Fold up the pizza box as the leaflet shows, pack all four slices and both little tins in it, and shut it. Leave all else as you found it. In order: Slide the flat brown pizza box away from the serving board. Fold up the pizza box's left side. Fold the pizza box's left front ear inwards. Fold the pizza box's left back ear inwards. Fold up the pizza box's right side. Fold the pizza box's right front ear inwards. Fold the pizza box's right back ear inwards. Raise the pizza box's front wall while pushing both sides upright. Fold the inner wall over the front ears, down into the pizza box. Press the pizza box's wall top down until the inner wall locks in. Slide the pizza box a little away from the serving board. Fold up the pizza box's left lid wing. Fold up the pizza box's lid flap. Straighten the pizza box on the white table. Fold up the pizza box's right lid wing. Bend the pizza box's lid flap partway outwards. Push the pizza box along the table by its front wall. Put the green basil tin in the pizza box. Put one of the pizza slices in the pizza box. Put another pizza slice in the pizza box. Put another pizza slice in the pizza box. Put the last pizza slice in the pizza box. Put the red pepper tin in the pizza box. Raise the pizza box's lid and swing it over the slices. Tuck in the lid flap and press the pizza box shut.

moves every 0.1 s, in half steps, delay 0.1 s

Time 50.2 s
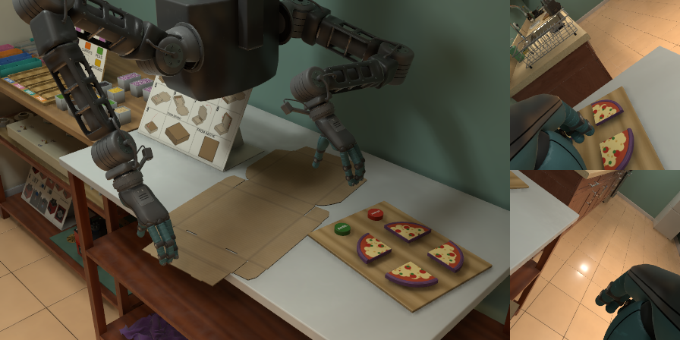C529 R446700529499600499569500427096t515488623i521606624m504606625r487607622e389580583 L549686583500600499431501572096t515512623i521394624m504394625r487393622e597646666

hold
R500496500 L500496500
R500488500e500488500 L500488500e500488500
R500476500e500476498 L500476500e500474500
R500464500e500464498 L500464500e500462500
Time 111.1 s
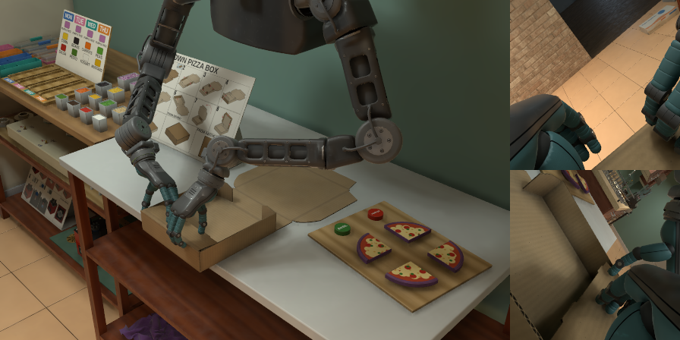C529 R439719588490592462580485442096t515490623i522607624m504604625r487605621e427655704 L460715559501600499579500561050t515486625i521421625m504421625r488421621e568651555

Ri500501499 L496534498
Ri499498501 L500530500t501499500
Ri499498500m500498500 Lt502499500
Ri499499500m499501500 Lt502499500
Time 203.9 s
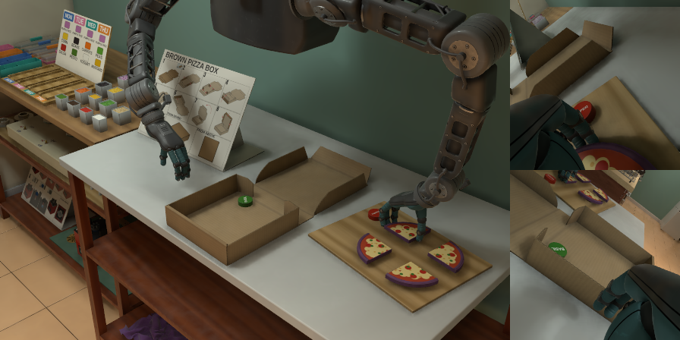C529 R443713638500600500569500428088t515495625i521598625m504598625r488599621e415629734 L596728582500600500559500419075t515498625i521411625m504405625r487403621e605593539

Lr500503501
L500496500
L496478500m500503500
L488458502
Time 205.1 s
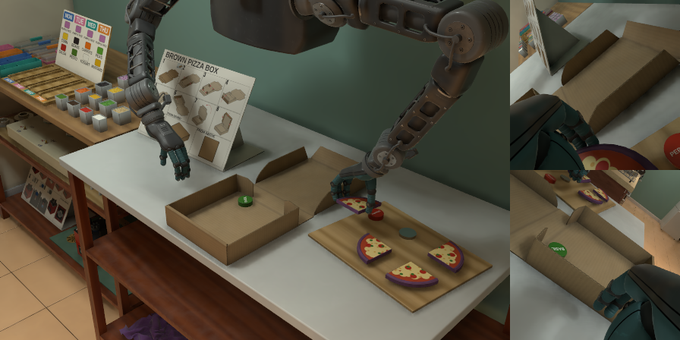C529 R443713638500600500569500428088t515495625i521598625m504598625r488599621e415629734 L562711590499600496560498420068t516495624i521414625m504409625r487406621e601584534

L390496528500492506500
L390500526500492506500
L390502526500492504500r500502500
L390504526500492504500
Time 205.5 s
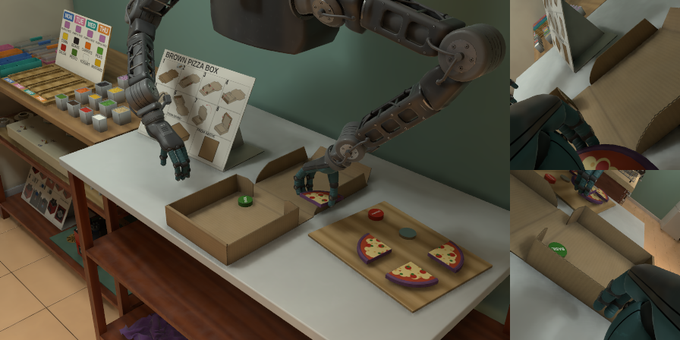C529 R443713638500600500569500428088t515495625i521598625m504598625r488599621e415629734 L538710596496600496565499424067t516494624i521415625m504409625r487406621e604596538

L390506528502494504500
L390506526502494502500e476602532
L390506526504496500500
L390506526t499491500i500506500m500504500r500502500
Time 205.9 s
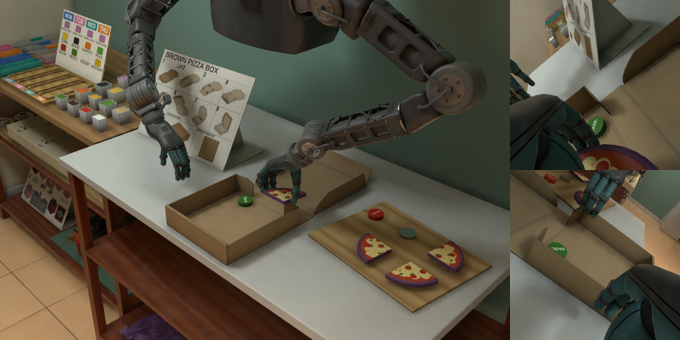C529 R443713638500600500569500428088t515495625i521598625m504598625r488599621e415629734 L515712601495600496568501427066t516494624i521415625m504409625r488407621e602617545

L390504528504498500500
L390504526504498498500
L388506526504500494500
L394504524502502492500
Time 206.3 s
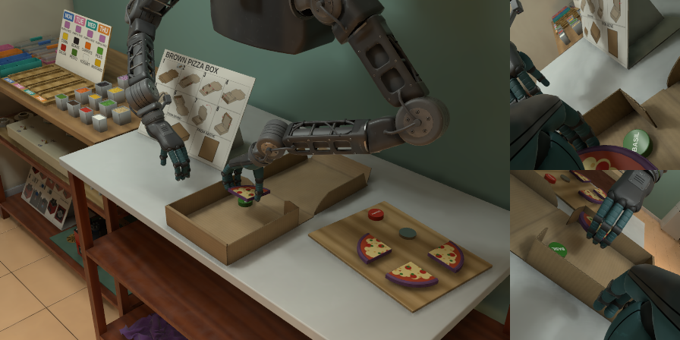C529 R443713638500600500569500428088t515495625i521598625m504598625r488599621e415629734 L491713607496600499569502428065t515493624i521416625m504411625r488408621e589638552

L434502516
L478500506500502498500
hold
hold
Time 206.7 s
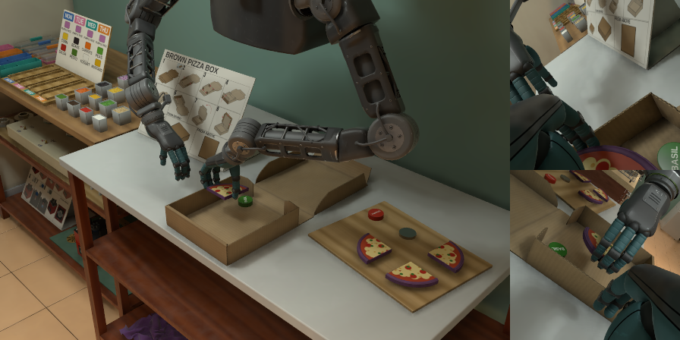C529 R443713638500600500569500428088t515495625i521598625m504598625r488599621e415629734 L480713610500600500568500427065t515493624i521416625m504411625r488408621e576649557

hold
hold
L502534500
L500568500
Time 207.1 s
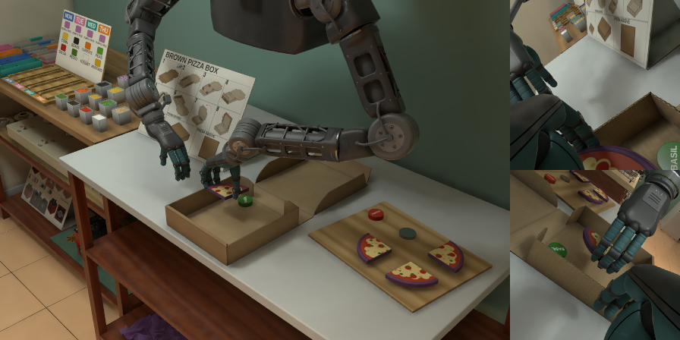C529 R443713637500600500569500428088t515495625i521598625m504598625r488599621e415629734 L480714609500600500568500427064t515493624i521417625m504411625r488408621e576649557

L500574502t501491500m500502500r500502500
L500558502
L500542500
L500530500
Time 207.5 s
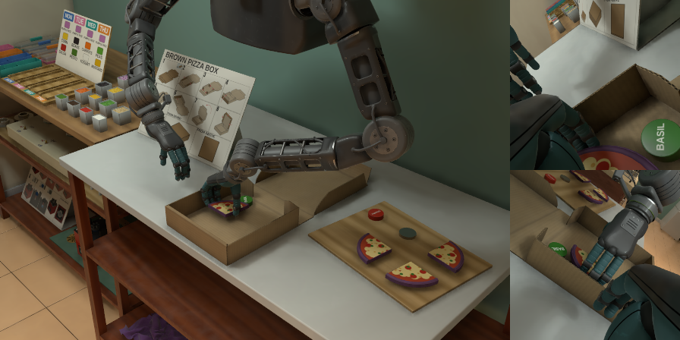C529 R443713638500600500569500428088t515495625i521598625m504598625r488599621e415629734 L480728610500600500568500427064t516493624i521417625m504411625r488409621e574651559

hold
L502510500
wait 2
Lt500495500i500502500m500501500
L504508498t501500500i500501500m500501500r500501500
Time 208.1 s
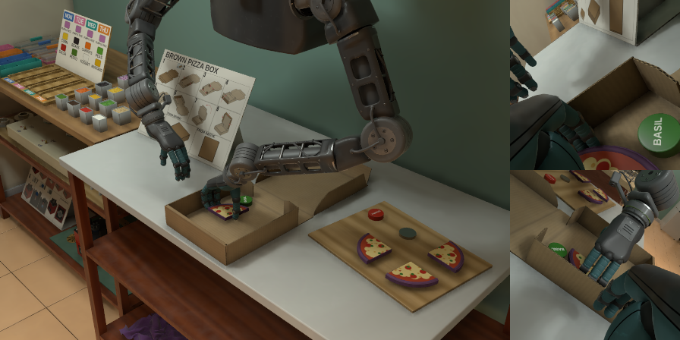C529 R443713637500600500569500428088t515495625i521598625m504598625r488599621e415629734 L479730610499600500568501427064t516493624i521417625m504411625r488409621e573652560

L506504496t500502500i500498500m500498500r500498500
L508498492t500505500i500495500m500495500r500495500
L512478490t499511500i500486500m500489500r500490500
L512452490t499516499i500480499m500483500r500487500
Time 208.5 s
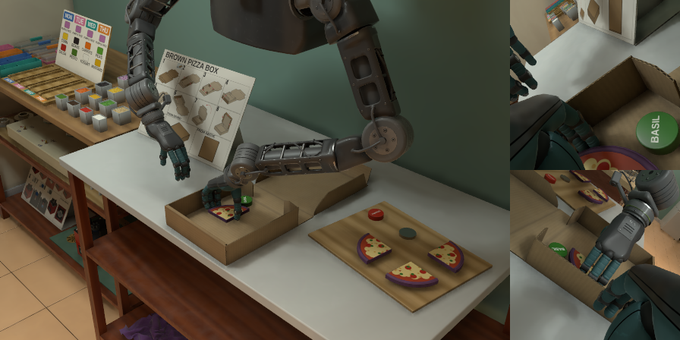C529 R443713638500600500569500428088t515495625i521598625m504598625r488599621e415629734 L480729609500600500568500427071t516496624i521413625m505408625r488405621e573651559

L512430490500498500500i500486499m500489500r500491500
L516422490498498500500t500506499m500496500r500496500
L544440480496494502500
L572468468494490506500
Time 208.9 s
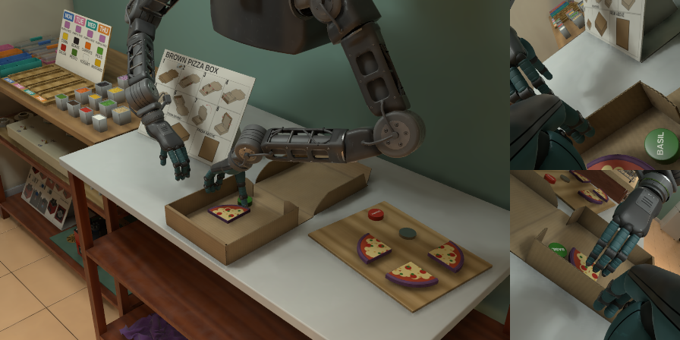C529 R443713638500600500569500428088t515495625i521598625m504598625r488599621e415629734 L484715607499600499569500428096t515511623i521396625m504395625r487395621e579647555

L594488460492488508500
L598492458490490508500
L598494458492494506500
L596494458492496504500
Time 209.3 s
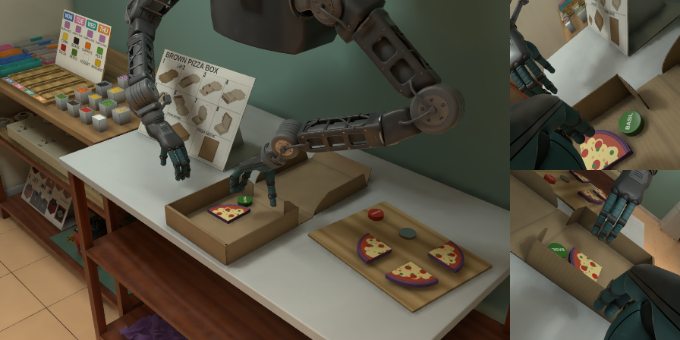C529 R443713638500600500569500428088t515495625i521598625m504598625r488599621e415628734 L503711598494600493574500433096t515511623i521396625m504395625r487395621e596630550

L596496456492500502500
L598496458494504502500
L598496456496508500500
L596496456498510500500
